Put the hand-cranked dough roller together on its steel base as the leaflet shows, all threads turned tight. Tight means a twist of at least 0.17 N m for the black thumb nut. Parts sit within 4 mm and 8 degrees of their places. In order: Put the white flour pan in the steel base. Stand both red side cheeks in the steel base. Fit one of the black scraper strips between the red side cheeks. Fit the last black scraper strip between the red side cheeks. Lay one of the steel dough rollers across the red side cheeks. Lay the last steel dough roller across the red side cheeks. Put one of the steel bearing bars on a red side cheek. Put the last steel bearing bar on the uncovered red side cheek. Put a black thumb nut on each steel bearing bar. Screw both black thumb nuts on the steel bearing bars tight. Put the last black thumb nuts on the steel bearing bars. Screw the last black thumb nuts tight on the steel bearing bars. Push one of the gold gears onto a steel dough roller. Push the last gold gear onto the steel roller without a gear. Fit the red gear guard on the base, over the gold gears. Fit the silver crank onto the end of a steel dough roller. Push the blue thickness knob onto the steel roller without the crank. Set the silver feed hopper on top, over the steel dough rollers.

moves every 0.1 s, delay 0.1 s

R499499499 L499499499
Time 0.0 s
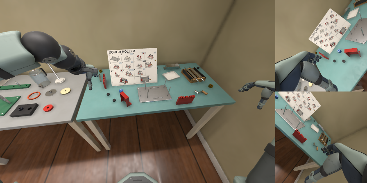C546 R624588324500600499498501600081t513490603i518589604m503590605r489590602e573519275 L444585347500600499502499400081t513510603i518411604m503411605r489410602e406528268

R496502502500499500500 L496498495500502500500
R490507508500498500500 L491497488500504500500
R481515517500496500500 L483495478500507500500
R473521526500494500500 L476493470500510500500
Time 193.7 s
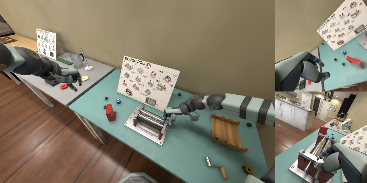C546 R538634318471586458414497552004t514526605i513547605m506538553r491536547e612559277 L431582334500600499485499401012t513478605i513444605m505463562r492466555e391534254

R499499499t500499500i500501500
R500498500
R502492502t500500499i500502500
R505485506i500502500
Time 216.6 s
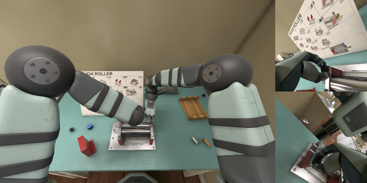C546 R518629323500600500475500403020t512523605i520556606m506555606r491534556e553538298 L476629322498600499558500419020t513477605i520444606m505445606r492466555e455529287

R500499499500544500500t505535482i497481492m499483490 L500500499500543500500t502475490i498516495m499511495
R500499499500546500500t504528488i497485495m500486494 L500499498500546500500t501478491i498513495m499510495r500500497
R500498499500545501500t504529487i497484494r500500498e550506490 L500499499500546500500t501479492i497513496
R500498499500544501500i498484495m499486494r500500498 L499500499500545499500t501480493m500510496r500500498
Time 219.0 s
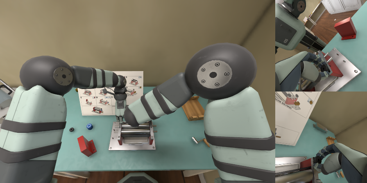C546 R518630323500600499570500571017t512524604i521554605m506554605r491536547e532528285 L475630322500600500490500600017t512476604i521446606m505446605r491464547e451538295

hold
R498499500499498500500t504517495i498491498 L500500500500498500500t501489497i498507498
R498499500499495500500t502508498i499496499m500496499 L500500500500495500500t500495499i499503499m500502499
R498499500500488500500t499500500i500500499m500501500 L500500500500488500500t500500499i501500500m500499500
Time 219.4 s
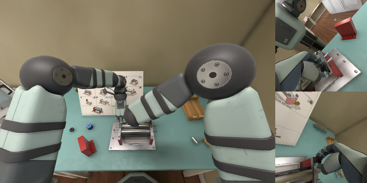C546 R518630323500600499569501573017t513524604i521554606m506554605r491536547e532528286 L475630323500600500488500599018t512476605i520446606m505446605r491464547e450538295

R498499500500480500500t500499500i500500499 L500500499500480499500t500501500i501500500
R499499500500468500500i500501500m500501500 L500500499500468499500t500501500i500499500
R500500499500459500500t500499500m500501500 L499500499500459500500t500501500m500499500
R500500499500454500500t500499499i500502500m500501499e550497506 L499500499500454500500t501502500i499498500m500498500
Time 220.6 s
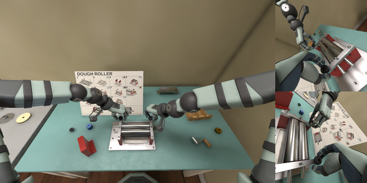C546 R518630323500600499419501559028t512519605i520560605m505560605r491534553e586534285 L476630322499600500403499475029t513481604i520440606m505440605r491465551e405542281

R501500500500445500500r500500502 L501499500501446500500r501501504
R501500500500449500500 L501499500501450500500e531480507
R500499499500453500500 L501499499501453500500
R499499499500456500500 L501499499501455500500
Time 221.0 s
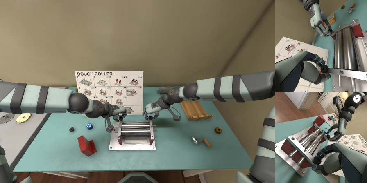C546 R518630323500600500401500487028t512519605i520560605m505560605r491534555e581538290 L476630322499600499446499416027t513481604i520441606m505441605r492466555e416533283

R499500498500457500500 L500499499501457500500
R500500498501456500500 L501499499500455499500
R500500498501453499500 L500499499500452499500
R499500499500450499500 L500499499500449500500e564501501
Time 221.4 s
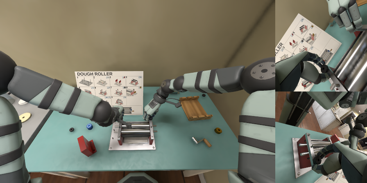C546 R518630323499600501428500431028t512519605i520560605m505560605r491534555e565538296 L475630322499600499506499400027t513481604i520441606m505441605r492466555e445525284

R498500499500446499500 L499500499500446500500
R498499499500451500500 L499500499501450500500
R498499499500470500500 L500499499501469500500
hold
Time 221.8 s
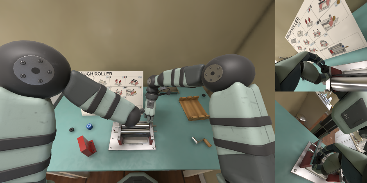C546 R518629323499600500490500401028t512519605i520560605m505560605r491534555e544538297 L476629322499600499569500428027t513481604i520441606m505441605r492466555e462528285

R501499498500499499500
L500500498500500500500
L500500499
hold
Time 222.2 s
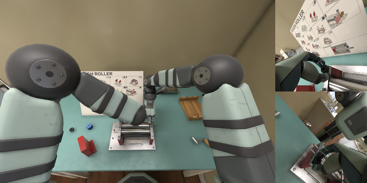C546 R518629323500600500493500400028t512519605i520560605m505560605r491534555e544538297 L476629322499600499572500431027t513481604i520441606m505441605r492466555e462529285

Rt500503500i500497500m500498500 L499499499500501500500t500498500i500503500m500503500
R501500498500502500500t500506500i500495500m500495500 L499499499500502500500t500495500i500506500m500505500
R501500497501506500500i500495500 L500499499500506500500m500505500
R501499498501514500500t500505500i500495500m500495500 L500500498500514500500t500495500i500505500m500505500
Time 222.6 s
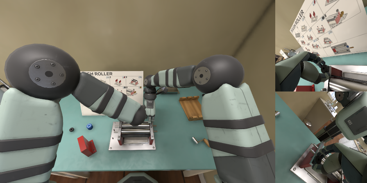C546 R518629323500600500491500400022t512522605i520557605m505557605r491534555e545538297 L476629322499600499570500429022t513478604i520444606m505444605r492466555e462528285

R500499499500523501500t501504499i500498500m500499500 L500500498500523500500t501492498i499505498m500504498
R500500499500534501500t503520493i499491497m499492497r500500499 L500500498500533500500t502479493i498512496m500510496r500500498
R500499499500542500500t505532485i498484494m499486493r500500497 L500500499500541500500t503468485i497518493m500515492e459496502
R500499499500545500500 L500499499500546500500t502470486i498517494r500500497
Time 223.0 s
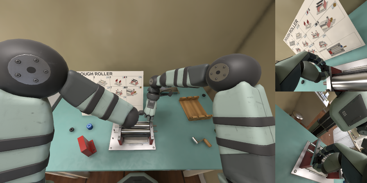C546 R518630323500600501454501411017t512525604i520555605m505555605r491534555e559538297 L475629322498600499539500408017t514475604i520445605m505446605r492466554e452526284

R499499499500546501500i497484494m500485493 L500499499500546499500i498518493m499515493
R499498499500545501500t505528487m500486494r500500498 L500499499500545499500t502472487i498517494r500500498
R500498499500543500500t505527489i496485495m500487495r500500498e538501487 L500499499500544500500t502479492i497512496m499511496r500500498
R500498499500543500500t504525490i497486495m499488495r500500498 L500500499500544500500t502483494i497509497m500509497r500500498
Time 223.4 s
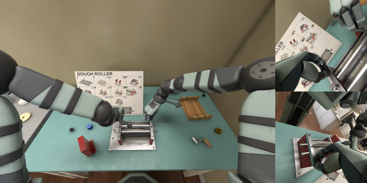C546 R518630323500600500410500457016t512526604i521554605m506554605r491534552e577537292 L475630322499600499476499403016t512475604i521447605m504447605r492466552e423530283

R500498499500546500500t504523491i498487496m499489496r500500498 L500500499500547500500t502484495m501507497r500500498e450522491
R500499499500550500500t503519493i498489497m499491497r500501498 L500500499500551500500t502486496i499508498m501506498r500500498
R500499499501554500500t503518494i498490497m500492497r500501498 L500500500501555500500r500500498
R500499499501556500500t503517495i498491497m500493497r500501498 L500500500500557500500t502483494i499509497m500507497r500499498
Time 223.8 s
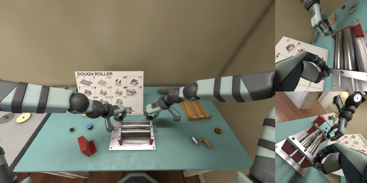C546 R518630323501600499403501523017t512525604i520555606m505554605r491534549e586535286 L476630322499600500420499440018t513476604i520447605m505446605r492466549e407538281

R500499499500554500500t503516495r500501498 L499500500500555500500t502480493i498510497m499508497
R500499500500550500500 L500500499500550500500t502477492i498511496m499509496
R500499499501547500500t503518494i498490497m500492497r500501499 L500500499500547500500t501475490i498514495m500511495r499499499
R499499499501545500500t503520493i498489497m500491497 L500500499500545500500t501474490m500511495
